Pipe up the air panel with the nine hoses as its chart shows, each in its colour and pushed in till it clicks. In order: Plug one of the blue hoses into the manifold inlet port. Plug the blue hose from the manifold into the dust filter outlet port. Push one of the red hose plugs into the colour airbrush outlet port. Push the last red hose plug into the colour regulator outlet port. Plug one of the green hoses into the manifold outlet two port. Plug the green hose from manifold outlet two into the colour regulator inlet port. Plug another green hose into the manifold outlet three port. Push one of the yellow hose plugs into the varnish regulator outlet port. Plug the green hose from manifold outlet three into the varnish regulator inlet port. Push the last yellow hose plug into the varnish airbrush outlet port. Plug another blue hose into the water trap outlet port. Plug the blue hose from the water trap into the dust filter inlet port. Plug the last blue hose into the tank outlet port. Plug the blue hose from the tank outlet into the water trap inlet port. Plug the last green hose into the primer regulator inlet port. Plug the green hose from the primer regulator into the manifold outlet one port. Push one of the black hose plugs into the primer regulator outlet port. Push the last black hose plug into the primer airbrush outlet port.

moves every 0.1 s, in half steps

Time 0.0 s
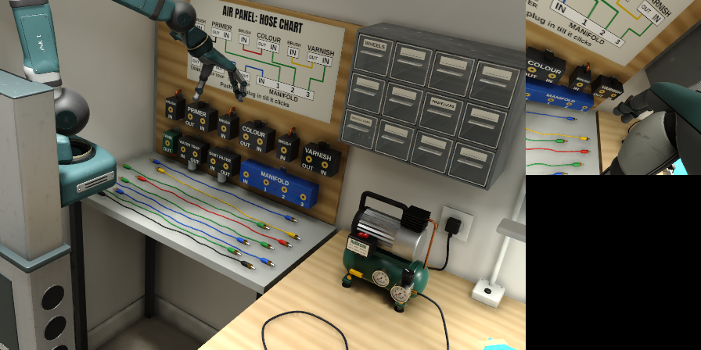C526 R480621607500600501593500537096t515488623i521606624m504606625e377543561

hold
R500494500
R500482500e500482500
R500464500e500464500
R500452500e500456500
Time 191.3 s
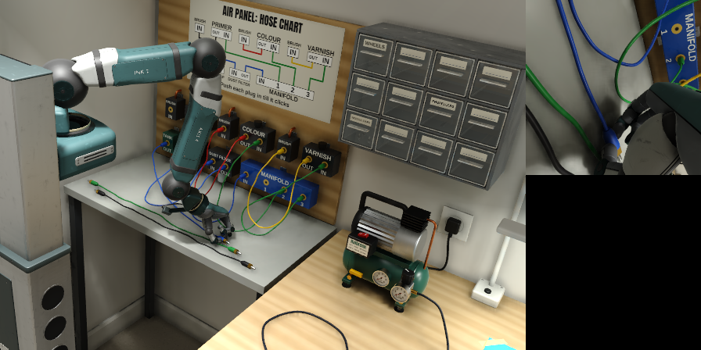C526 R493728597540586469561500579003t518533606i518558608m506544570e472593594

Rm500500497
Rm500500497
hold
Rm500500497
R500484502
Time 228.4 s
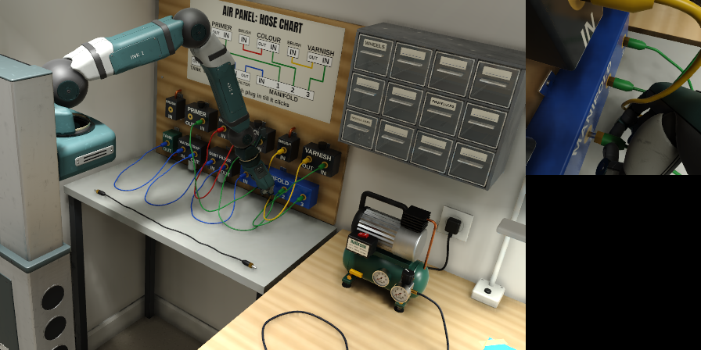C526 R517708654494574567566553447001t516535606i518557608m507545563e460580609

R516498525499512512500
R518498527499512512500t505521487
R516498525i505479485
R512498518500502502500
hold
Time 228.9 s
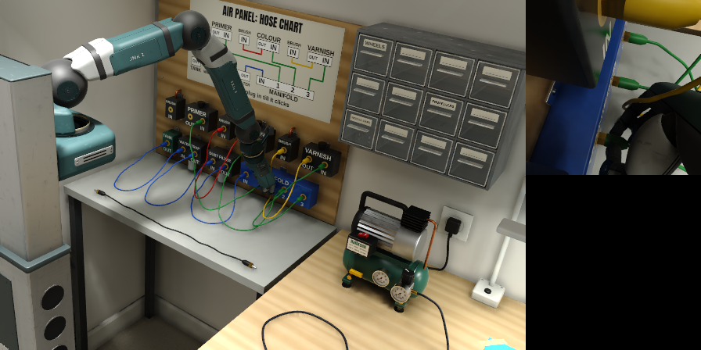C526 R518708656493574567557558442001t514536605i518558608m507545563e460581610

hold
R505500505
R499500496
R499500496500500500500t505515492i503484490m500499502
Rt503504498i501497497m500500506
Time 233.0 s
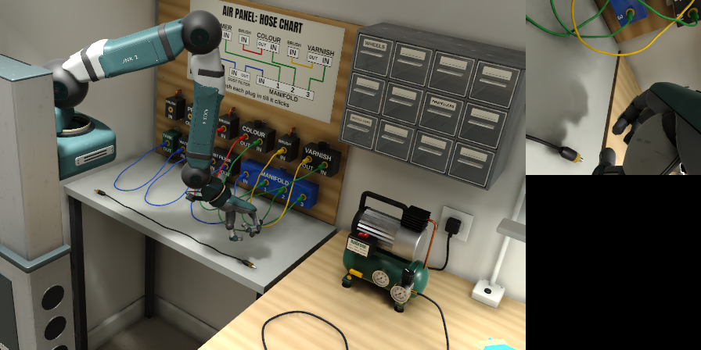C526 R508710573531587462581496558011t518529607i518565608m507544574e470575573

R501546473474482489500
R499548487487492495500
R500532494
hold
R500500500500500500500
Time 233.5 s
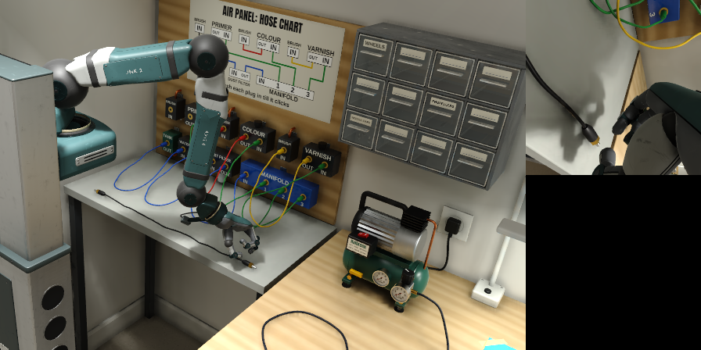C526 R509719568539580455575500566011t518529607i518565608m507544574e474586571

hold
R501504502
R509520504498498500500
R516538504497496497500
R512540503
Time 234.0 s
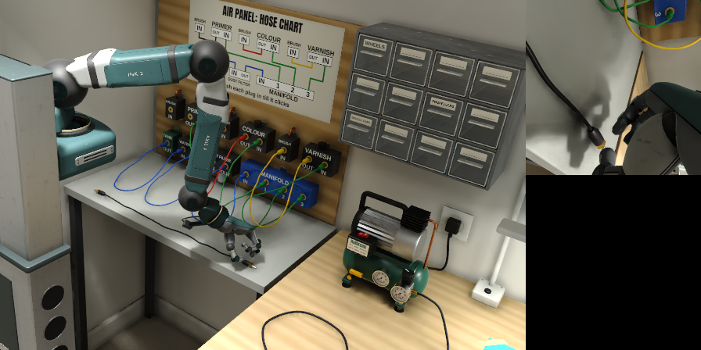C526 R511723569541579454574500567011t518529607i518565608m507544574e475591571

R505532503
R501518502
hold
hold
Rt500505500i500495500
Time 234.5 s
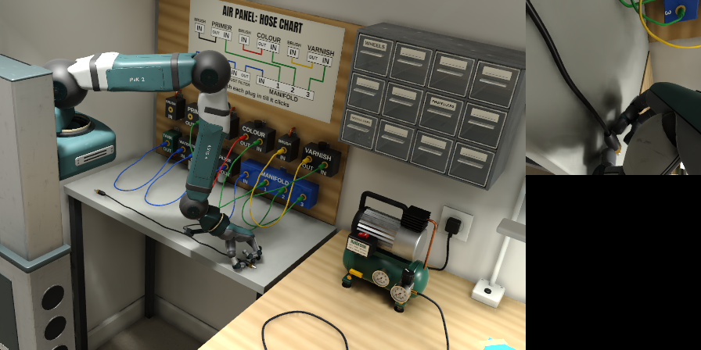C526 R512728569541579455574500567011t517529606i518565608m507544574e476595572

hold
hold
Ri501495500
hold
Rt500498500i500499500
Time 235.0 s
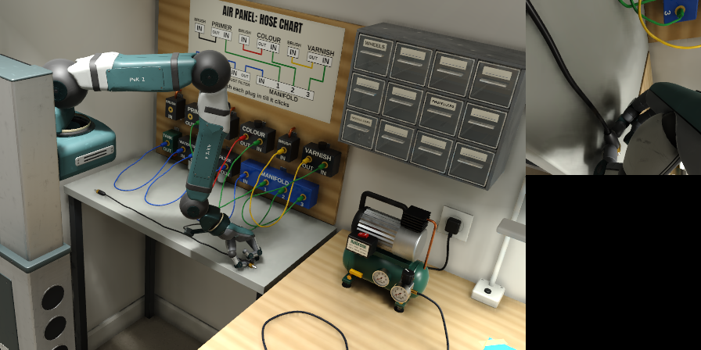C526 R512727569541579455574500567004t517533607i518560608m507544574e476595572

Rt500501498i500498498m500500498
Rt501504497i501495497m500500497
Rt501505497m500500497
Rt501504499i501495499m500500497
Rt500502500i500497499m500500497
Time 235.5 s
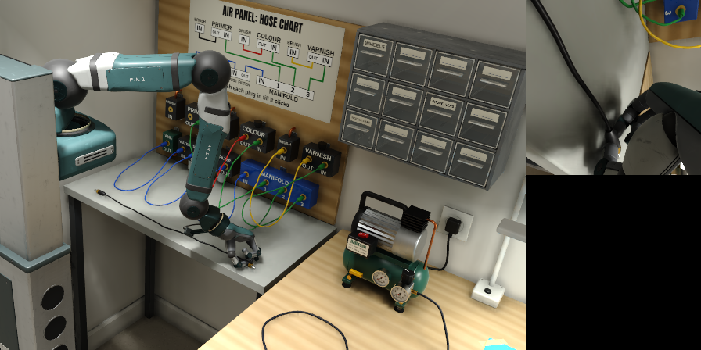C526 R512728569541579455574500567003t518534605i519559607m507544571e476595572

Rt500501500m500500497
Rt500502500i501496499m500500497
Rt500501500i501497499m500500497
R500490500t500502499i501496498m500500497
R497462503498498500500t500503499m500500497
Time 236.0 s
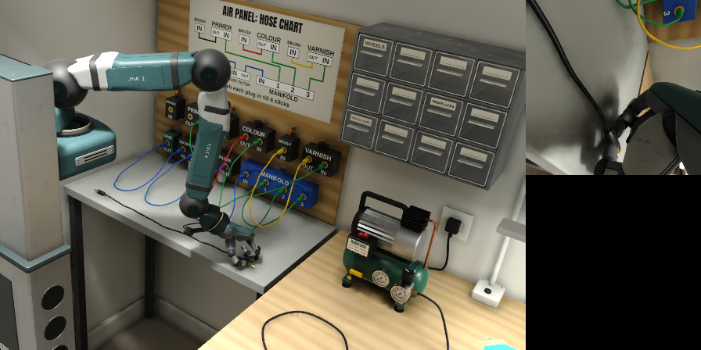C526 R511726569541579455574500567003t518534606i519559607m507544566e476595572

R491432510498496501500t500502499i500497498m500500497
R481418524495490503500t500501500i500497499m500501498
R469416542491482504500m500501500
R457422557486474505500t500502499i501496498
R447428569486468507500t500503498m499500500
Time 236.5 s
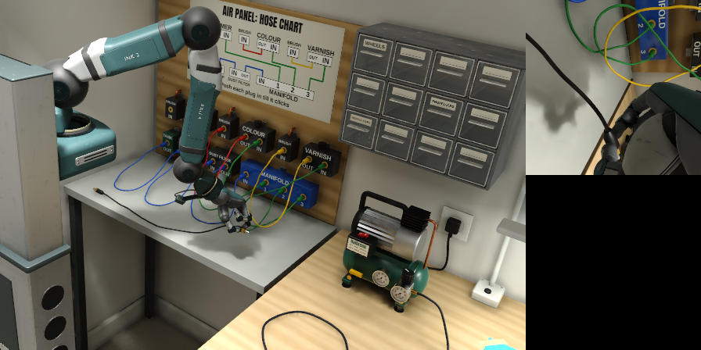C526 R503704580547577456561508579003t518534606i518559608m507545564e468573578

R442432574484464506500t500504498i501495497m500500499
R439438577484462506500t500505498i501494497
R436444583484460506500
R435452586486458505500
R432460588486456505500t500506498i501492497
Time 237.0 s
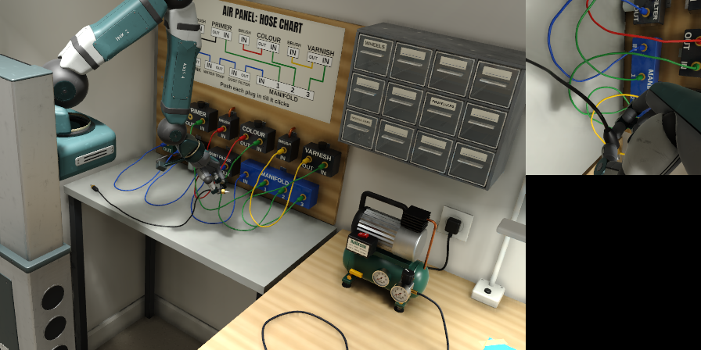C526 R488689600557574463531522592003t518534606i518558608m507545563e452554592

R430466589487454503500
R429474593487454501500
R428478595489454501500
R428478597487452501500
R426478595487452501500
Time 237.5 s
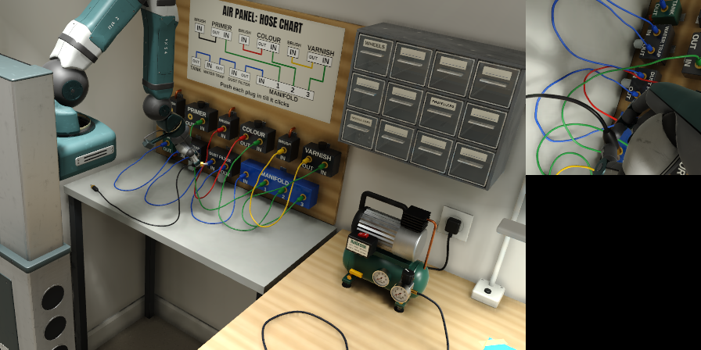C526 R468681627569570484486535592003t518534606i518558608m507545563e434544603

R422476594490454499500
R422476594490454499500
R424478594488454499500
R428480597488454497500
R436482603490456498500
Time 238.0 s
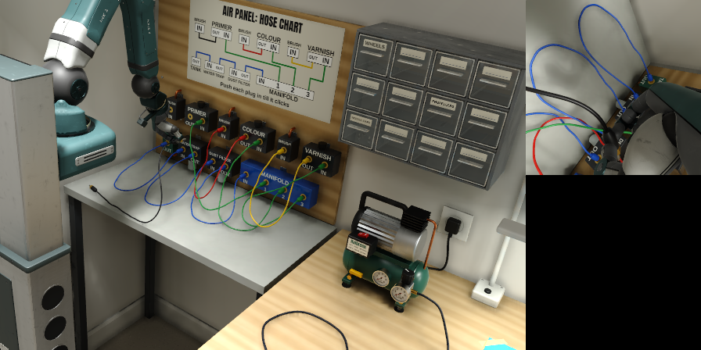C526 R450675652573568507450546574003t518534606i518558608m507545563e417539608

R445488610490460498500
R466496615490466498500
R484502618491472496500
R495506618493476496500
R499506609493482496500
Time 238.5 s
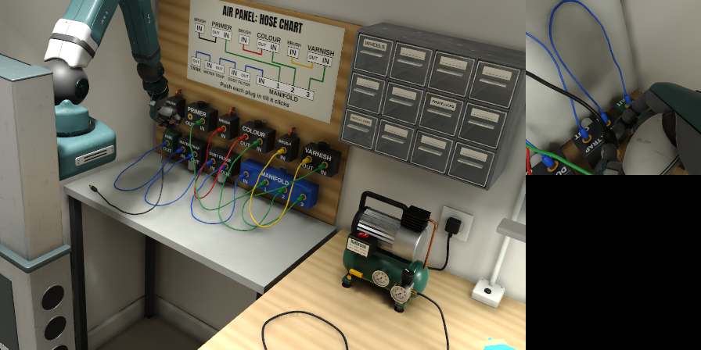C526 R445674683572566520435554553003t518534606i518558608m507545563e412544618

R507504586494488499500
R514504566
R520504551
R519504538
R511502521i502493495
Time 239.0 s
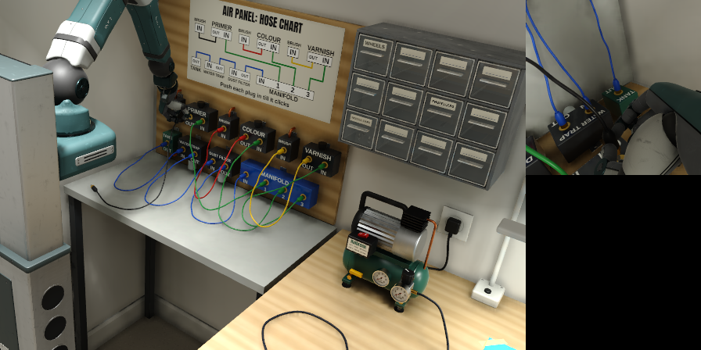C526 R450676698572566521434556550003t518534606i518558608m507545563e414552626

Rt499504498i501495496m500500499
Rt499502499i501496497m499500500
Rm500500501
R500500500500500500500m500500502
hold
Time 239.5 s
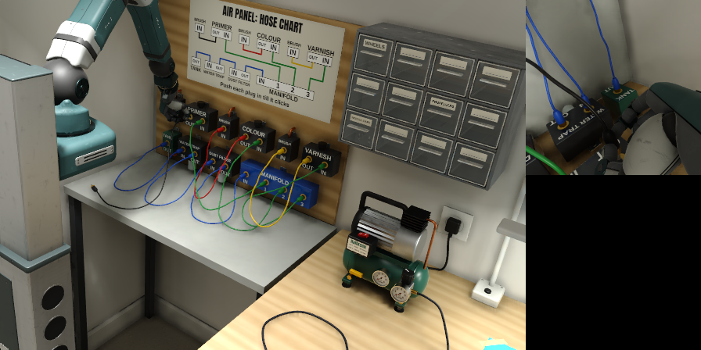C526 R450675699572566521434556550003t517534606i518558608m507545564e414552626

R500500502498502501500
R502498507492506506500
R504498509490508508500
R506500510492506506500
R506500508
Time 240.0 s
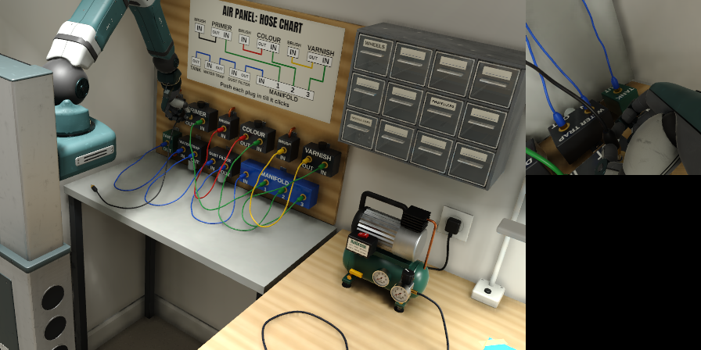C526 R451675700569571514433556550003t517534606i518558608m507545564e414554628

R503500505
hold
hold
hold
hold
R501500502498498500500t500505498i501494496m500499501
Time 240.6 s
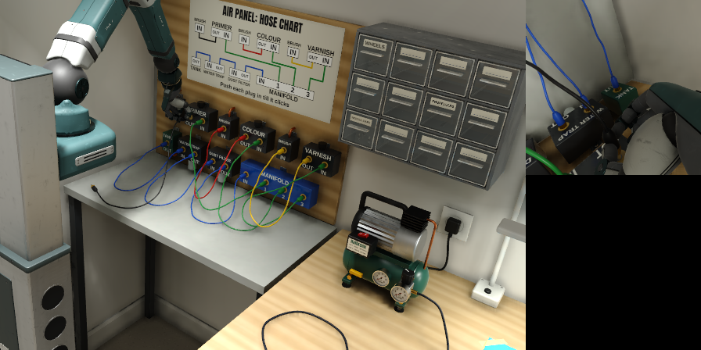C526 R451675701569571514433556549003t517534606i519558608m507545565e415554628

R503500503496496499500t501509496i502491494
R503500503496496499500t501511495i502489493m500500499
R503500503t501513494i503487492
R503500505t501515492i503485490m500501498
R505500505498498500500t501518491i504483489
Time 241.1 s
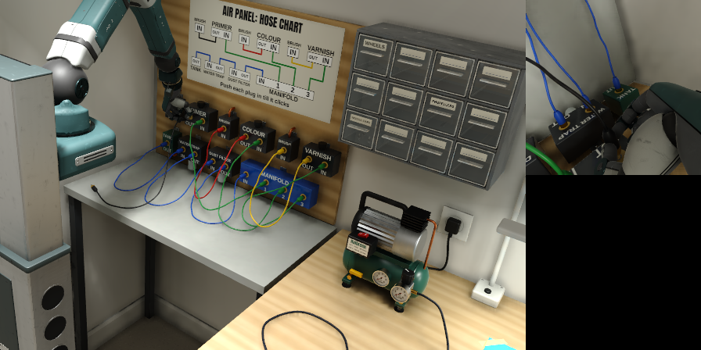C526 R451676701569571514432557546003t518534606i519558607m507545563e415555628

R510500511492492498500t501520489i504482487
R516500519488488499500t501522487i504480486
R519502523486486498500
R520500528488486499500t501521487
R517500523492492500500i504480487
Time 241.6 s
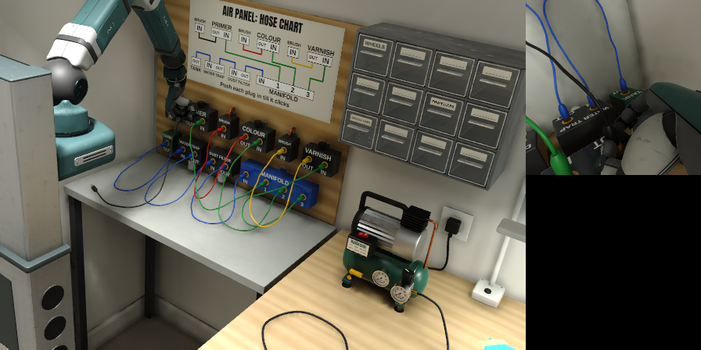C526 R453676704568572514428562532001t521536605i519558607m507545563e416558631

hold
hold
R503500505
R499500498502498499500t500515491i503485491
R497500497t500505497i501494497
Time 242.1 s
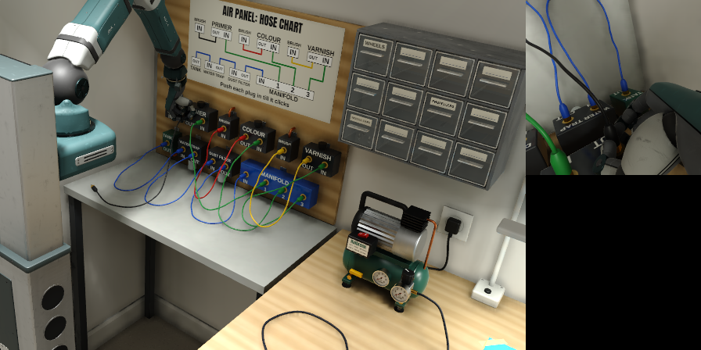C526 R453676704568571515428562531001t520536606i518558607m507545563e416558631

R499500498t500499500i500501500
Rt500497500i500503500
Rt500496501i500504500
hold
Rt500499500
Rt499500500i500502500m500499505
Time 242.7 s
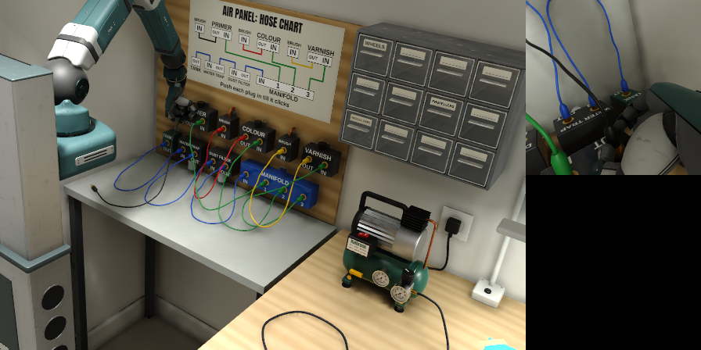C526 R453676703568571515428562531008t520531606i518562607m507545563e416558631

Rt498499500i499502500m500500506
Rt498499500m500500506
Rt498499500m500500506
Rm500499505
hold
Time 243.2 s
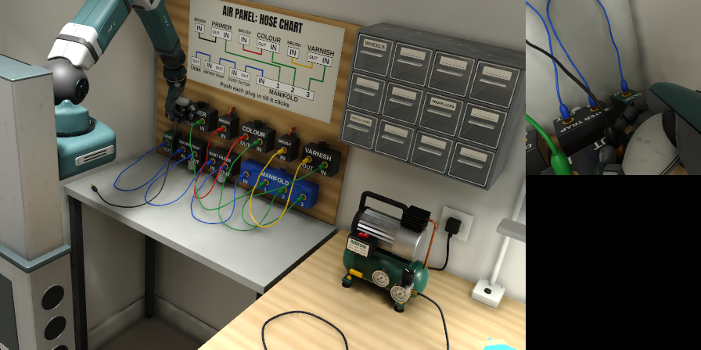C526 R453676703568571515428562531009t518530606i518564608m507544572e416558631

R498498500t499498500i500501500
R481482493500498500500
R463468482500496500500t499498500i500501500
R449468458501500502500
R442482436503508505500
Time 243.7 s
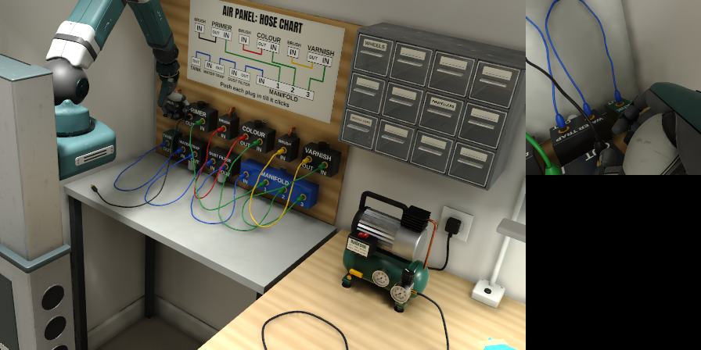C526 R446671699568572516428562531012t517528606i518565608m507544574e412551626

R443504440510526509500m500500501
R450522454515542514500
R455530466516548519500
R458530471518548519500
R458530471517548521500
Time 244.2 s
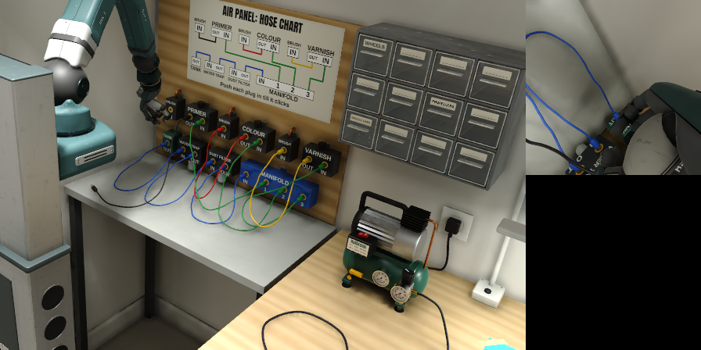C526 R432676686561579503437546563012t517528606i518565608m507544574e407546622

R458530471517548521500
R460530471519546523500
R460530469519546523500
R460530469518544525500
R460530469518544525500
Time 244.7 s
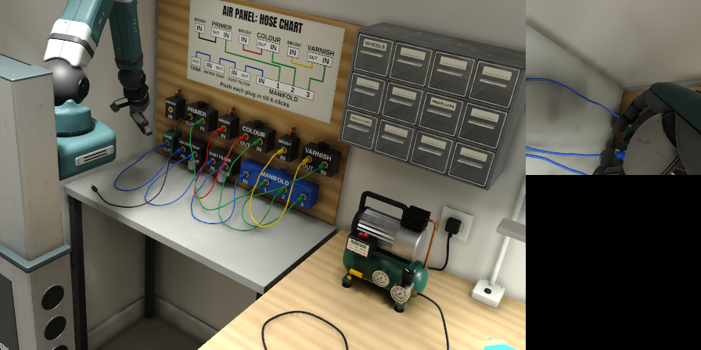C526 R421685677541591495465521591012t517528606i518566608m507544574e405547624

R462530470518544527500
R463530468517544529500
R463530468519542530500
R461532465519540532500
R461532465519540532500
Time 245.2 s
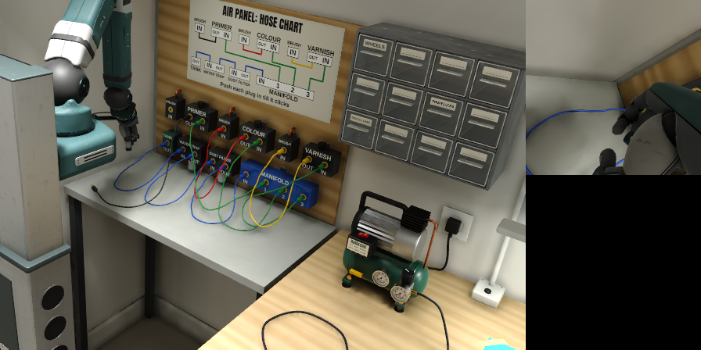C526 R410693668513599500502499600012t517528606i518566608m507544574e404553630

R463532466518540534500
R463534466518538536500
R461534465518536536500
R461534465519536538500
R461534465519534540500
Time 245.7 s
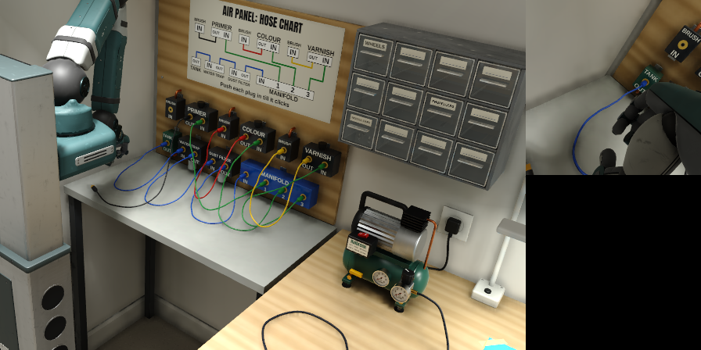C526 R399701660485598516536490593012t517528606i518566608m507544574e402569642

R461536465516532541500
R462538463516530541500
R463544466516526541500
R467548469513522538500
R479552478510514527500
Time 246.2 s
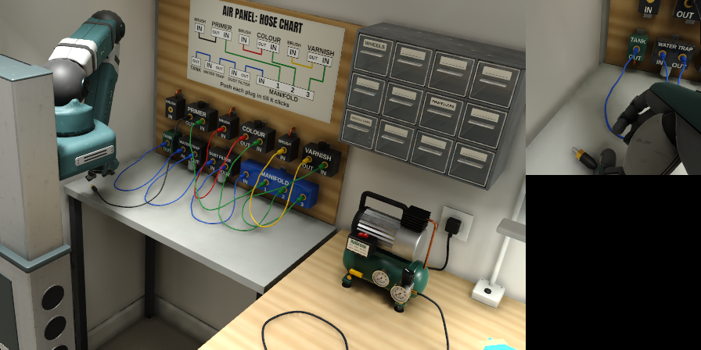C526 R387713651456580540565498576012t517528606i518566608m507544574e396597652

R490550489505506512500
R497530497501502504500
R500510500
hold
hold
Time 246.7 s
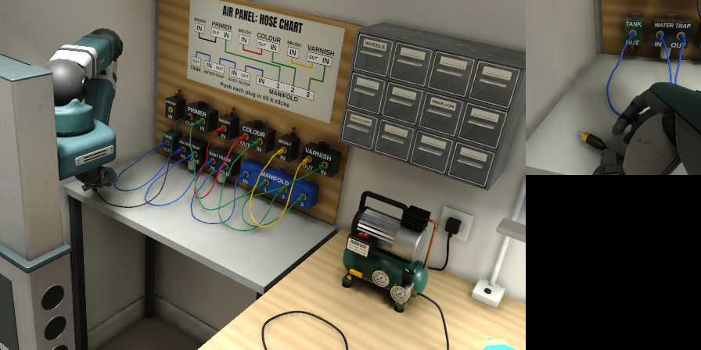C526 R386720650452577543567500574012t517528606i518566608m507544574e395607653

R494512515500498500500
R488524530502496500500
R487528534502496500500
R490526531
R495524519500498500500
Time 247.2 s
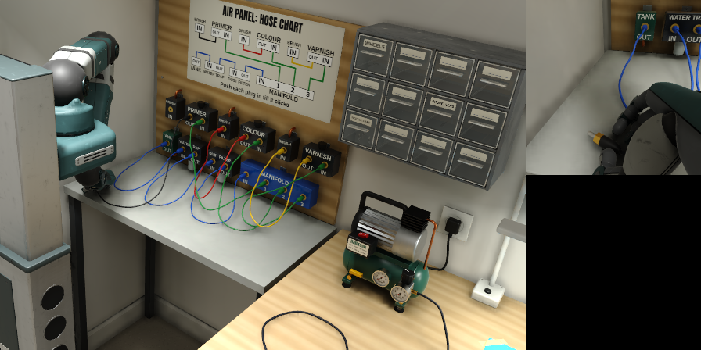C526 R383726657451576542565500576012t517528606i518566608m507544574e392610653

R498522508
R500514502
hold
Rt500501500
Rt500505500i500495500
hold
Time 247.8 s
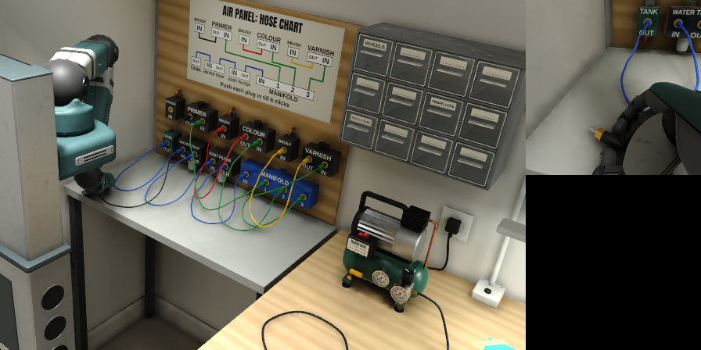C526 R383728658451576542565500576010t517529606i518565607m507544574e392612653

hold
Ri500495500
Rt500502500
Rt500498500i500499500
Rt500502499i500497499m500500499
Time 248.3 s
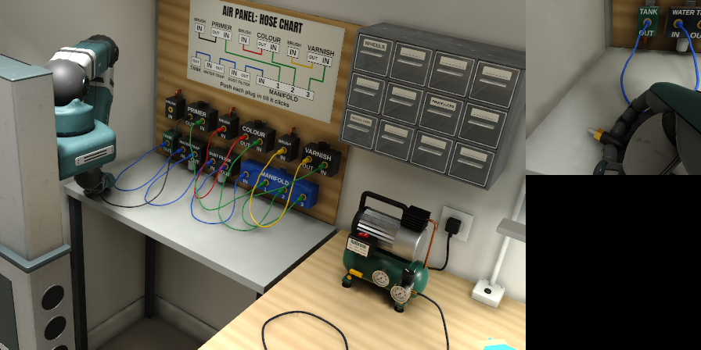C526 R383728658451576542565500576004t518532606i518559608m507544574e392612653

Rt500505498i501495498m500500497
Rt500507497i501493497
Rt501506498m500500497
Ri501495498m500500497
Rt500502500i500497499m500500497
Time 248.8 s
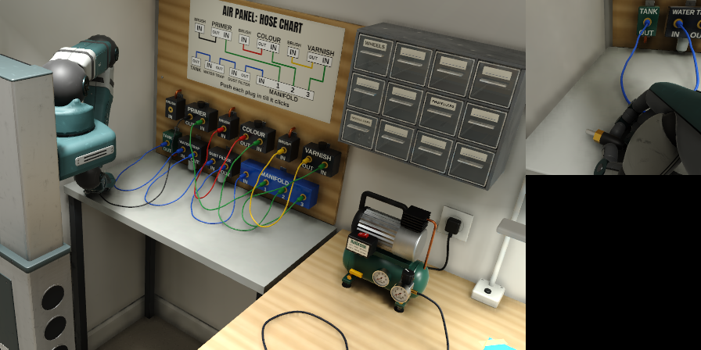C526 R383728657451576542565500576003t518534606i518558607m507544571e392612653

Rt500503499i500496499m500500497
Rt500504498i501495498m500500497
Rt500505498i501494497m500500497
R500482502500502502500t501506498i502493497m500500497
R503450505t501507497m500500497
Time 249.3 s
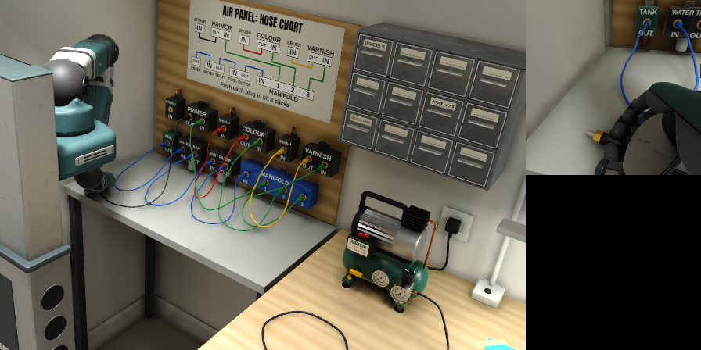C526 R383727657450576542565501576002t517534606i519558608m507544566e392610653

R511428513498510510500t501504498i501495497m500500497
R526424527495524521500t501502499i500497498m500501498
R537430540495534530500t501503499i500496498m500501500
R543442548494538533500i500495497m500501500
R547450551493542535500t501505498i501494497
